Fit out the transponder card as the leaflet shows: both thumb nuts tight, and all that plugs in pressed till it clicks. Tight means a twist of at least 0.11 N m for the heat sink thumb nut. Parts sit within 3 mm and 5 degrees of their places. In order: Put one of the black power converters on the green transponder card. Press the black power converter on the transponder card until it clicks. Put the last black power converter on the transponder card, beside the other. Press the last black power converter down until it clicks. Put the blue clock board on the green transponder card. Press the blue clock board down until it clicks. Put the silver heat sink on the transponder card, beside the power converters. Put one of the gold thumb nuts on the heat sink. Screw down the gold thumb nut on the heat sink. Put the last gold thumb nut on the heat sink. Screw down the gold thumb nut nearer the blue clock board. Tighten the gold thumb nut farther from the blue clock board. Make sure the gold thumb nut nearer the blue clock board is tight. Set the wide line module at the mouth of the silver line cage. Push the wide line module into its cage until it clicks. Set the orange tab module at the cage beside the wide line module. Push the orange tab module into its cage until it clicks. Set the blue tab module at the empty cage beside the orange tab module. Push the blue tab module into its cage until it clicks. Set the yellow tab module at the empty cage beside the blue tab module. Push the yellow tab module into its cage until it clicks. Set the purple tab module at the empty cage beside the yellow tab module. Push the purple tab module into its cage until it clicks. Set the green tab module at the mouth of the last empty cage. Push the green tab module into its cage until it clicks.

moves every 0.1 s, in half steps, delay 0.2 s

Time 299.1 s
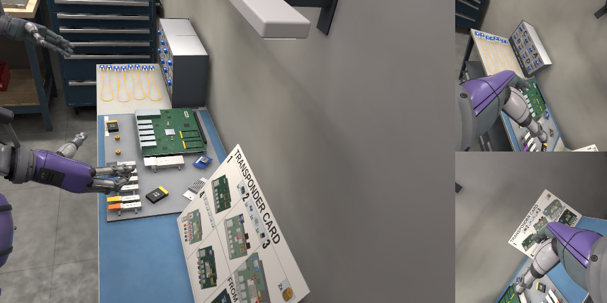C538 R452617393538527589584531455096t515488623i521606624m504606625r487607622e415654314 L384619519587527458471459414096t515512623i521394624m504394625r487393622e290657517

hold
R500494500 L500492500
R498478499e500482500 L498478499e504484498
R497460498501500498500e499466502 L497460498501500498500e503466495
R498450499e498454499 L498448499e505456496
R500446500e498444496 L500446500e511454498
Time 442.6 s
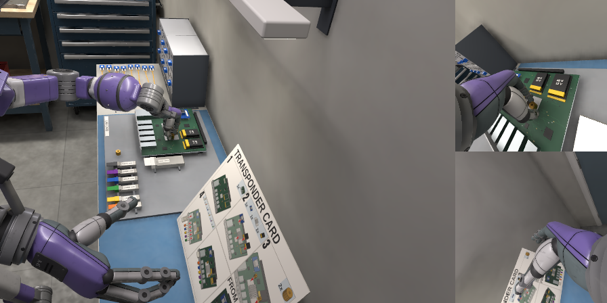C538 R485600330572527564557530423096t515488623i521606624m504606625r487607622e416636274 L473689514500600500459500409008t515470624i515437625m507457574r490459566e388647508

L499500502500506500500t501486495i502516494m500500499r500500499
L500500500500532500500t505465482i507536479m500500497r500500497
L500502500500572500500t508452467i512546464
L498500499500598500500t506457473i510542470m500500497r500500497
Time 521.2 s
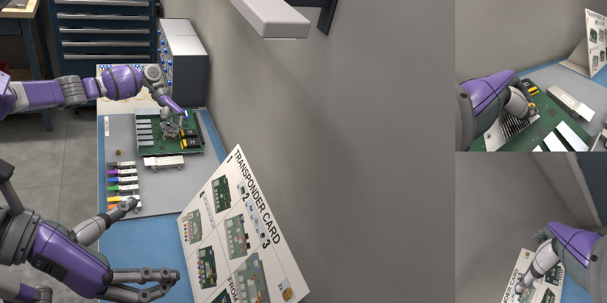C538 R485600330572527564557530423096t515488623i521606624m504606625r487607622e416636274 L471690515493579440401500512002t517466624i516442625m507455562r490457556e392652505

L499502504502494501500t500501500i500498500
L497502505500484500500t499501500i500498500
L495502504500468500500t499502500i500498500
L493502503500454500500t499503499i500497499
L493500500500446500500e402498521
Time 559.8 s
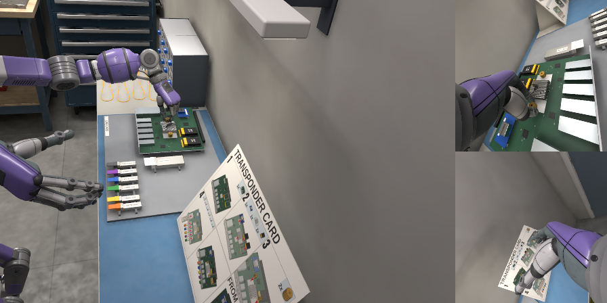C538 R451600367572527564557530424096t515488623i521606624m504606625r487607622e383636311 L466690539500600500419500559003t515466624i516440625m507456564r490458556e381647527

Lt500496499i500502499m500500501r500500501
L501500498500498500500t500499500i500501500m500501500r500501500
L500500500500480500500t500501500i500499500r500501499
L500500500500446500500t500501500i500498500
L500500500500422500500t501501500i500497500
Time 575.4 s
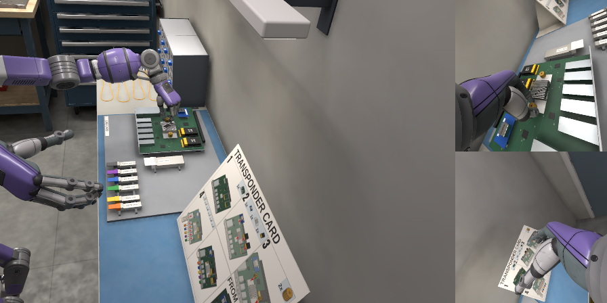C538 R451600366572527564557530424096t515488623i521606624m504606625r487607622e383636311 L466690539500600500418500558005t516468624i516440625m507456565r490458558e380647528

L498502499500410500500t501502499i500497500e445554515
L498500499500400500500
L500500500500390497500t500502500r500500501
L503498500500390497500m500500502
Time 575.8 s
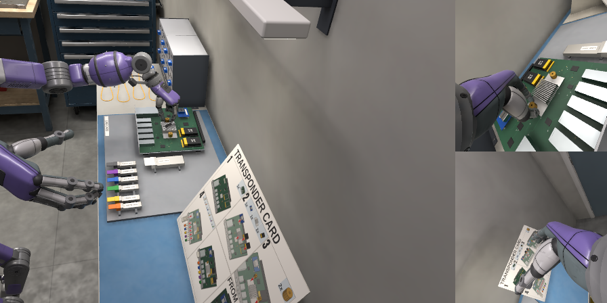C538 R451600367572527564557530424096t515488623i521606624m504606625r487607622e383636311 L465690539499600500400499507008t517470624i516438625m507456564r490459557e370658531

L501500498500392500500t499500500m500501505r500501505
L500500500500394500500i499499501m500501504r500501506
L500500500500422500500t498500500r500501506
L500500500502466501500t499500500m500500502r500500504
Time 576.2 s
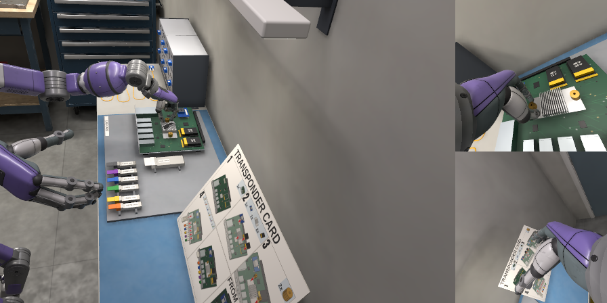C538 R451600366572527564557530424096t515488623i521606624m504606625r487607622e383636311 L466690539500600500426500432009t516471624i516437625m507457567r490459560e376661524

hold
Lm500500502
Li500502500m499499505r500500501
Lt500499500i500504499
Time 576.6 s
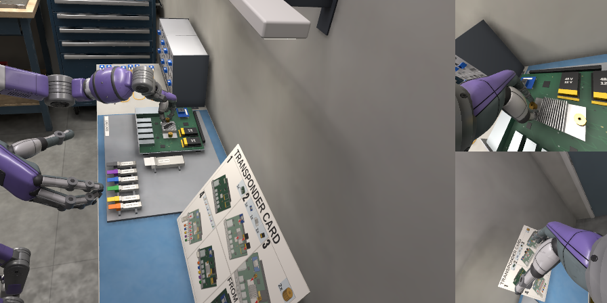C538 R451600366572527564557530424096t515488623i521606624m504606625r487607622e383636311 L466690539501600500446501416009t515471624i515436626m507457569r490460565e378661521

L500500500499502502500t502481494i504520493m500500502r500500499
L500500500499504502500t505461481i508538479m500500497r500500497
L500500500500506500500t508450466i512548462
L501500498500532500500t508453468i511546464m500500497r500500497
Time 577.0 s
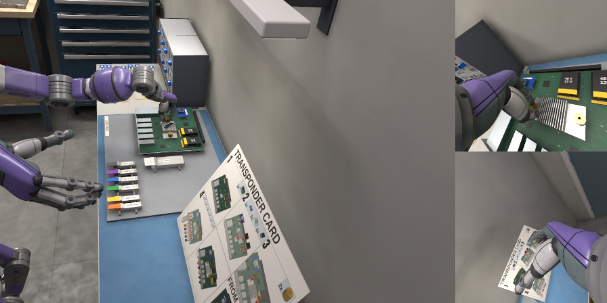C538 R451600366572527564557530424096t515488623i521606624m504606625r487607622e383636311 L466690539500600500445500417002t515465623i516441625m506456573r490460565e378661521

L500500500500572500500t508454469i511545465m500500497r500500497
L500500503498596499500t509458473i511545469m500500497
L502500501498604499500t508461476i510543472m500500497r500500497
L502498501500608500500t507463479i509541475m500500497r500499497
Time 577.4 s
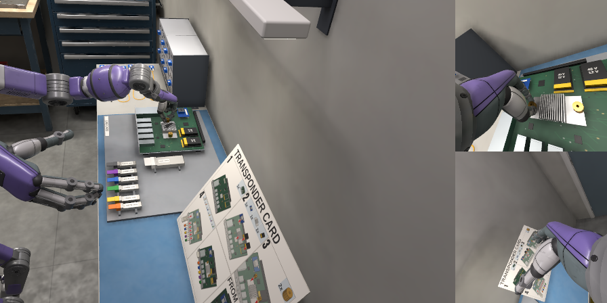C538 R451600366572526564557530424096t515488623i521606624m504606625r487607622e383636311 L465690539499600500419500441000t514462622i516440624m506456569r490460561e372661527

L503498500500608500500t506468483i508537480m500500497
L503500500498600499500t505472487i506532484m500500497r500499498
L503500500498594499500t505475488i506529486r500499498
L501500498498578499500t504478491i504524489m500499498
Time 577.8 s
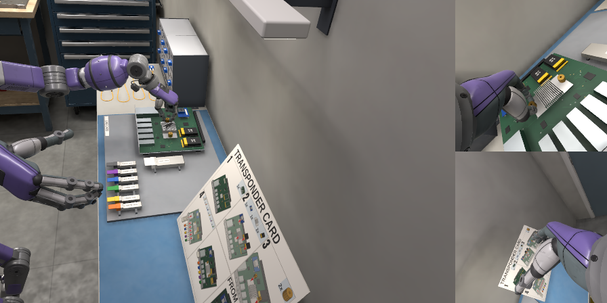C538 R451600366572526564557530424096t515488623i521606624m504606625r487607622e383636311 L465690539499600501401499516000t515463622i516441624m506456565r490459558e373655531

L501500498498546499500t503484494i503517493r500499499
L501500498500518500500t503487496i502514495r500499499
L500500497t503487496i500513495
Lt504484495i502515495
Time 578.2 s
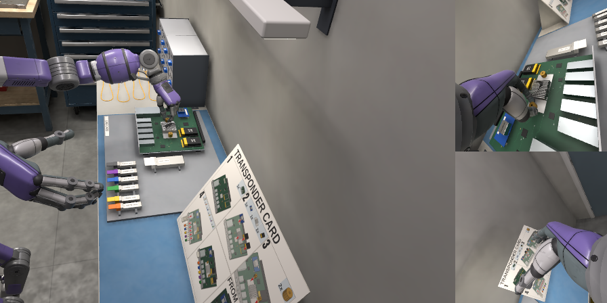C538 R451600367572527564557530424096t515488623i521606624m504606625r487607622e383636311 L466690539500600499419500558002t515466623i517442624m506455563r490458556e381647527

Lt504483494i502516494
L500500500500498500500t503487496i502512496
Lt501496499i500504499
L500500500500488500500t500501500i500499500
